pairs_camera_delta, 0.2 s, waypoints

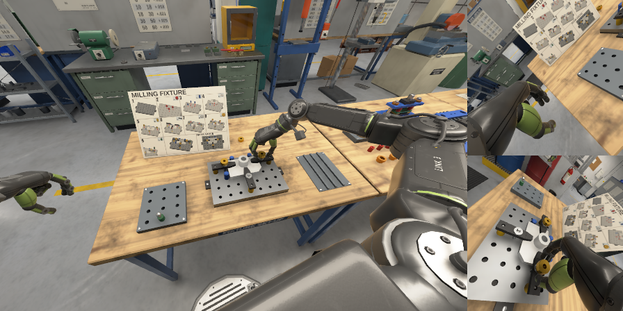R 119 -6 669, 1 69 72, -100 -2 3, 34, tips 15 22 124, 24 71 125, 7 71 125, -10 40 66, -21 39 59. L -489 126 449, 0 70 72, -4 72 -70, 39, tips 15 -20 124, 24 -74 125, 6 -74 125, -10 -40 66, -21 -39 59. Base. Head -23 46. Camera 572, 0 -69 -72

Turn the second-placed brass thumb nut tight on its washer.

R: position x=+0 y=-1 z=+0 rotation rx=-0.1 ry=-17.7 rz=-17.7 grip=-1 thumb thumb_x=+0 thumb_y=+0 thumb_z=+0 index index_x=+0 index_y=+0 index_z=+0 ring ring_x=+0 ring_y=+0 ring_z=+0 little little_x=+0 little_y=+0 little_z=+0 | L: position x=+0 y=+0 z=+0 thumb thumb_x=+0 thumb_y=+0 thumb_z=+0 middle middle_x=-1 middle_y=+0 middle_z=+0 ring ring_x=+0 ring_y=+0 ring_z=+0 little little_x=+0 little_y=+0 little_z=+0 | base forward=+0 left=+0 turn_left=+0.0
